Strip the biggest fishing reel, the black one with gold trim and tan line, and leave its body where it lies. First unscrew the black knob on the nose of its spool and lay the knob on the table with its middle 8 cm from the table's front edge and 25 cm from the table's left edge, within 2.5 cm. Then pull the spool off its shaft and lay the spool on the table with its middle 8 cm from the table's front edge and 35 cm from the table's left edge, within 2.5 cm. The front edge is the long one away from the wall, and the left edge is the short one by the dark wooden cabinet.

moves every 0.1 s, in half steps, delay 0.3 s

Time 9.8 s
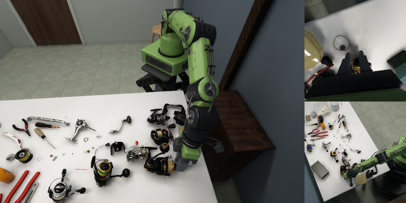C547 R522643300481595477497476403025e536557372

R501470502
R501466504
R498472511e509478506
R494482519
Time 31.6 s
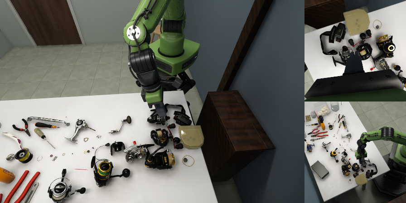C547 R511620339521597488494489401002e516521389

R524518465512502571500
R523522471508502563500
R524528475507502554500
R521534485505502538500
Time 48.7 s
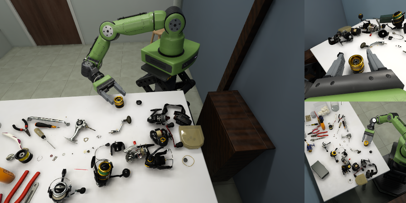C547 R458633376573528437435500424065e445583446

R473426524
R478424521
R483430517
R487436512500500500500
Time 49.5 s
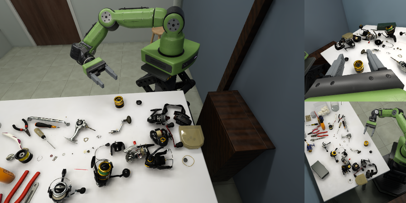C547 R450612383572528437435500424065e445572456

hold
hold
hold
hold
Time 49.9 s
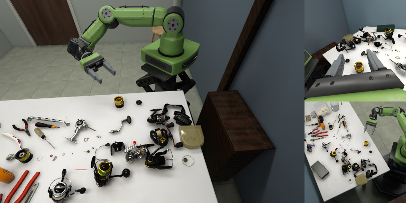C547 R449607384573528437435500424065e445571458

hold
hold
hold
hold
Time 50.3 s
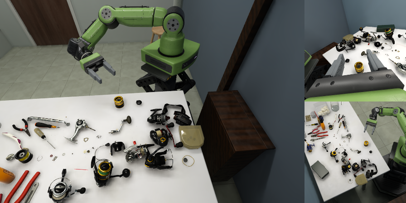C547 R449608384573528437435500424065e445571458

hold
hold
hold
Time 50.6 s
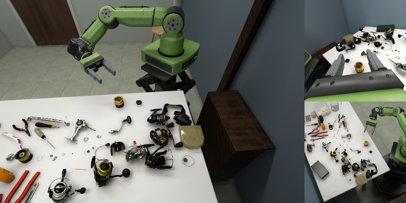C547 R449608384573528437435500424065e445571458

hold
hold
hold
hold
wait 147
done
